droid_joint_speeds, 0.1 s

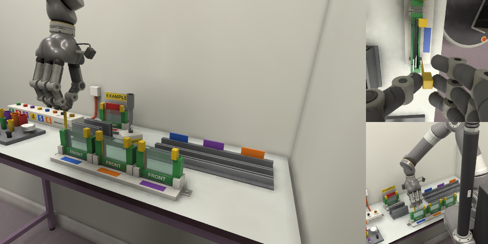R joints -16 24 29 118 -26 55 -159, 379 299 183, -11 -3 -99, -95 -28 11, 11, tips 0 -18 176, 30 14 178, 0 16 179, -30 14 177. Torso joints 820. Camera 120 -325 328, 76 58 -30, 62 -78 7

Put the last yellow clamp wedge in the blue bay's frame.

[-0.02, 0.10, -0.02, 0.02, -0.03, -0.12, 0.08, 1.00, 0.000, 0.000, 0.000, 0.000, 0.013, 0.000, 0.000, 0.000, 0.000, 0.000, 0.000, 0.000, 0.000]
